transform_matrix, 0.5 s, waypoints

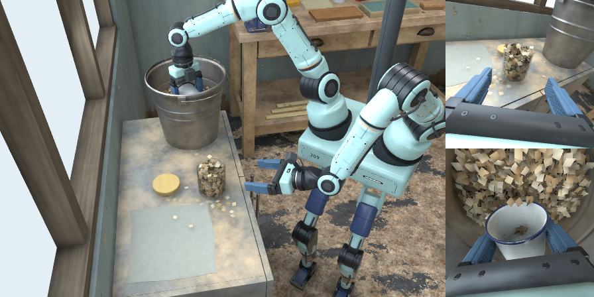R 208 -542 984, 3 9 -99, -94 33 0, 81. L 346 -175 917, 19 -95 -27, -98 -20 0, 94. Camera 1086 274 1748, -61 -47 -64, -59 81 -3
right matrix: -0.330 -0.943 0.034 0.208 -0.939 0.332 0.095 -0.542 -0.101 0.000 -0.995 0.984; gripper: 0.081
left matrix: 0.057 -0.980 0.190 0.346 -0.260 -0.198 -0.945 -0.175 0.964 0.005 -0.266 0.917; gripper: 0.094

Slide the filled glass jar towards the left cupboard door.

right matrix: -0.330 -0.943 0.034 0.207 -0.939 0.332 0.093 -0.542 -0.099 -0.001 -0.995 0.938; gripper: 0.071
left matrix: 0.069 -0.971 0.231 0.361 -0.270 -0.241 -0.932 -0.230 0.960 0.002 -0.279 0.885
